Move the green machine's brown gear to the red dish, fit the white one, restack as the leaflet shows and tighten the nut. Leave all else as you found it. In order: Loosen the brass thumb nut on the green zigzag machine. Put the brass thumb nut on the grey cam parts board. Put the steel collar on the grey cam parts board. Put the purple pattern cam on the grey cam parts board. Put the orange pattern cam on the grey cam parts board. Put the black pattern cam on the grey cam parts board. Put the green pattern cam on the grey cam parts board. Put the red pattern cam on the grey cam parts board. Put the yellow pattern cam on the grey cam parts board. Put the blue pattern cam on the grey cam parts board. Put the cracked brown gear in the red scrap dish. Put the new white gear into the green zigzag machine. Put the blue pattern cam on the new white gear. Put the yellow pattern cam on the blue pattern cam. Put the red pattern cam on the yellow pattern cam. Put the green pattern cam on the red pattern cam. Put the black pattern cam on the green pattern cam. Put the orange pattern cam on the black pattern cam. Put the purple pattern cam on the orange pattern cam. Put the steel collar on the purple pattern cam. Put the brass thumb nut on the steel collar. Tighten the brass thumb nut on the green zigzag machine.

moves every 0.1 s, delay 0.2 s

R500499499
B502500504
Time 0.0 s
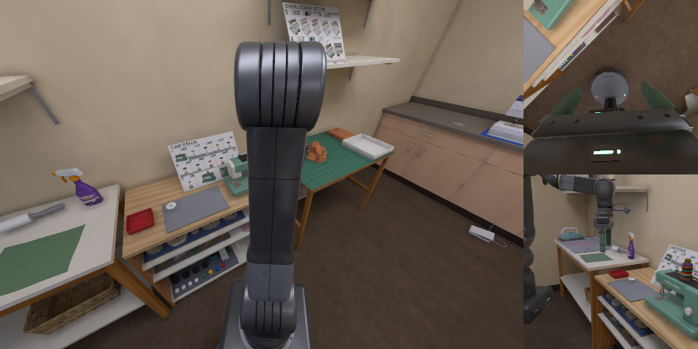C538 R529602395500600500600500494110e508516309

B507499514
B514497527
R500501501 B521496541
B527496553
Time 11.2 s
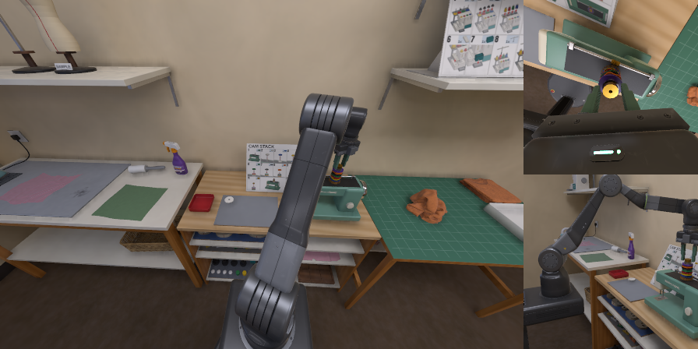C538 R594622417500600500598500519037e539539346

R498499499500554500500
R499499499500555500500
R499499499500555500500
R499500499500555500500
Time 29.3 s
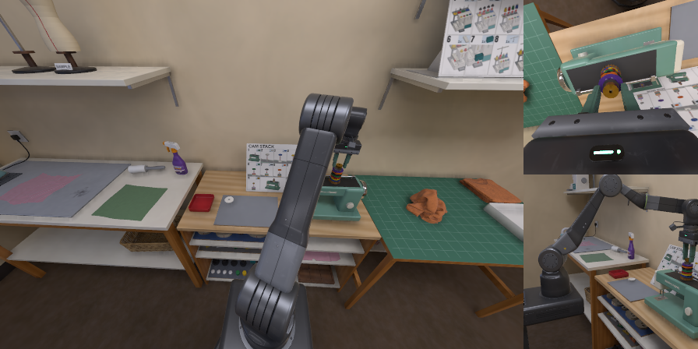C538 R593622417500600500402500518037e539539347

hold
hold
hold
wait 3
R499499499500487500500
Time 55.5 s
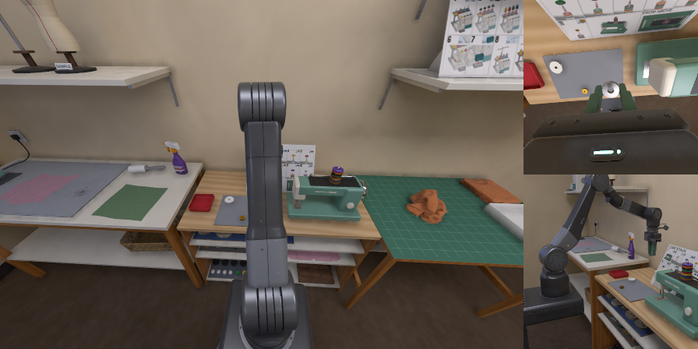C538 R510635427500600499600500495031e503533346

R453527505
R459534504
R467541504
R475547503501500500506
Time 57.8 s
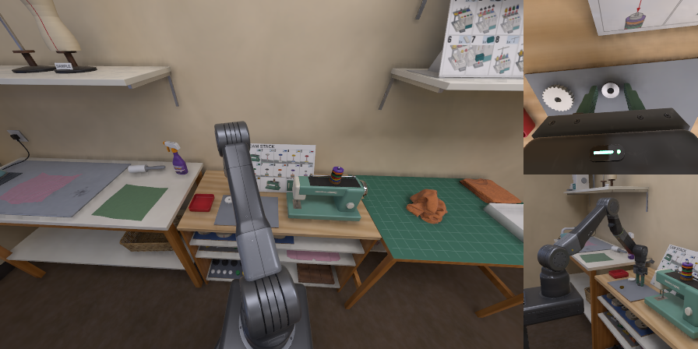C538 R479694431500600500600500495048e480564372

R500485499
R501472499
R501459500
R501450500
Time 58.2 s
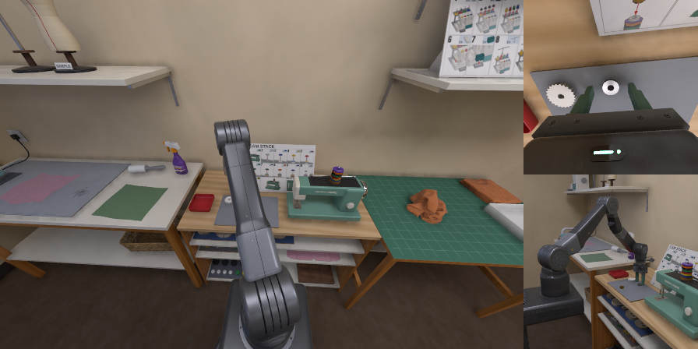C538 R479688431500600500600500495063e481560369

R501447499
R504446499
R508446499
R515448497
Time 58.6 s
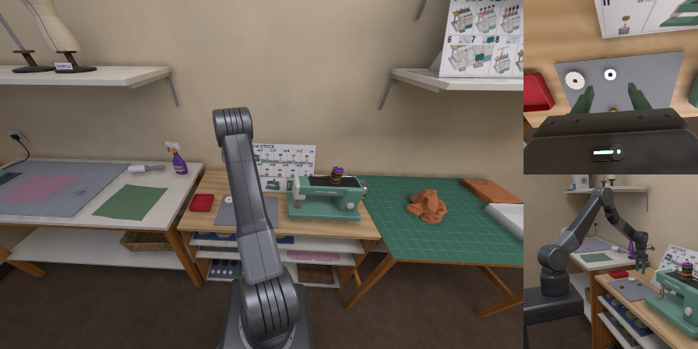C538 R480669431500600500600500495063e483551362

R523452496
R531457495
R539464495
R545471494
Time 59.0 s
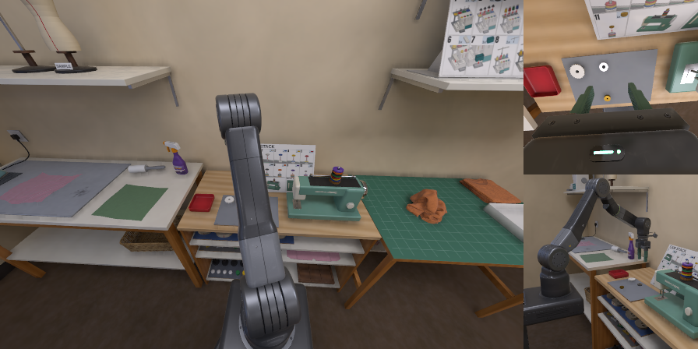C538 R489645430500600500600500495063e491538351

R549477493
R551482492
R552484492500500500500
R552486492
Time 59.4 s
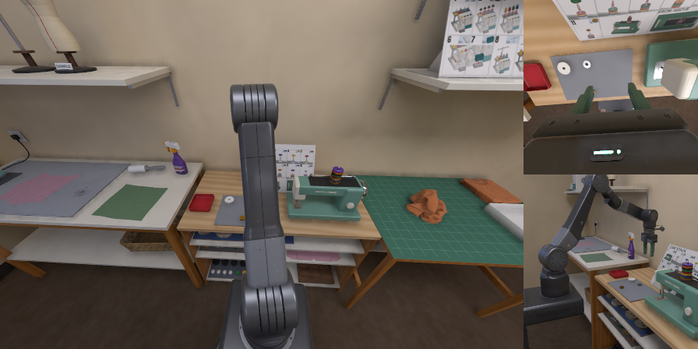C538 R509635428500600500600500495063e501533346

R552485493
R552485493
R552486493
R552486493
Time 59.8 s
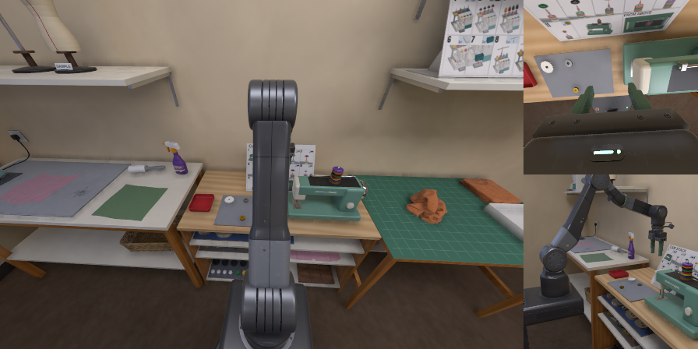C538 R529630425500600500600500495063e509531344

R552485492
R551485492
R551486492
R552486493
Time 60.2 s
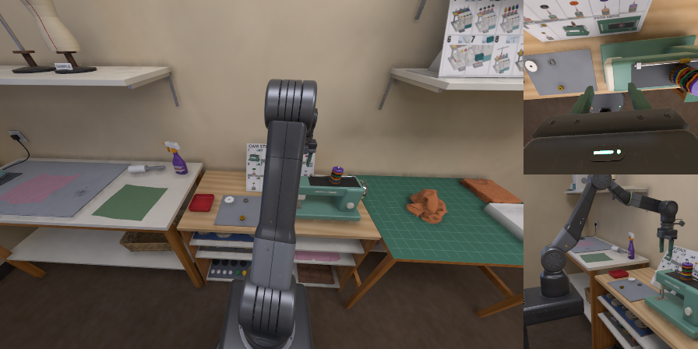C538 R554623422500600500600500495063e520531342

R552487493
R551489492
R550492492
R544495494
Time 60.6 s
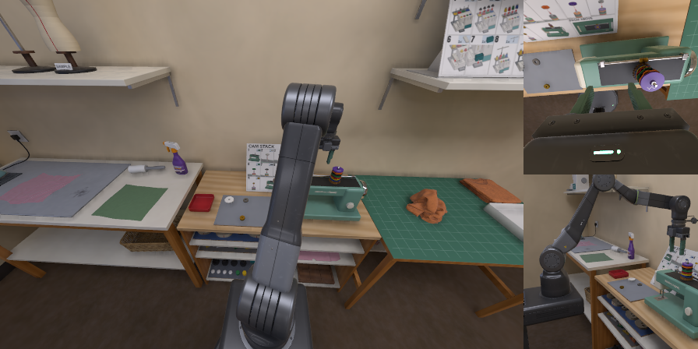C538 R577618419500600500600500495063e530534343

R534498495
R521502496
R510507497
R504508498
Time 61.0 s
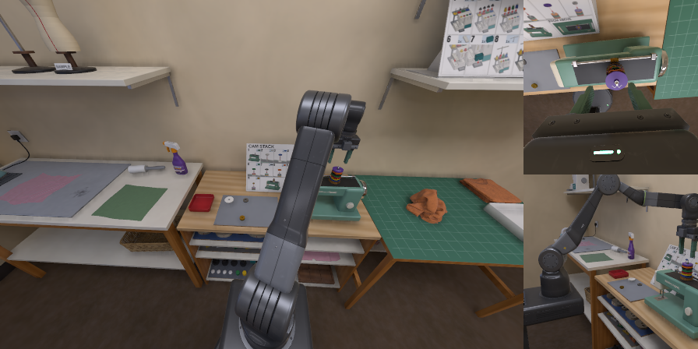C538 R592617418500600500600500495063e538538345

hold
R499500499
hold
hold
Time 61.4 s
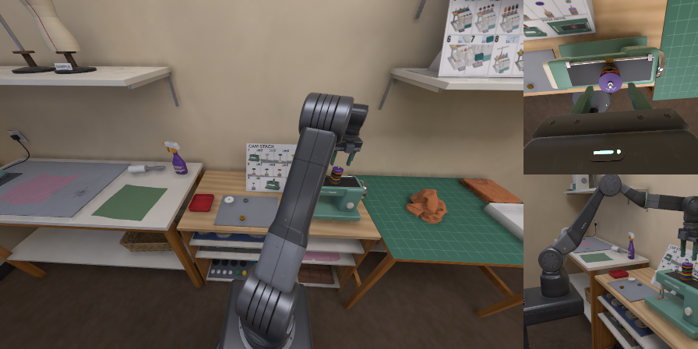C538 R594619417500600500600500495063e539538346

R499504500
R499510500
R498514500
R498515499
R498512498
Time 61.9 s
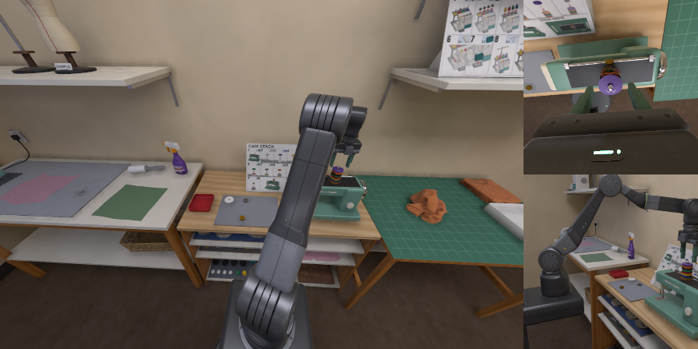C538 R594622418500600500600500495063e539539347

R499507499
hold
hold
R499499499500500500460
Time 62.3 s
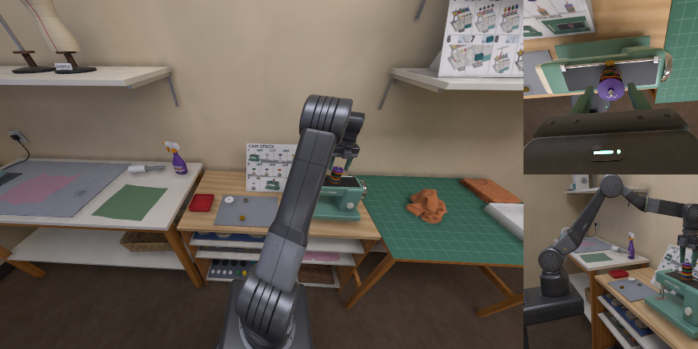C538 R593627418500600500600500495063e539540348

R499499499500500500460
R499499499500500500460
R499499499500500500460
R499499499500500500490
R499499499500500500490
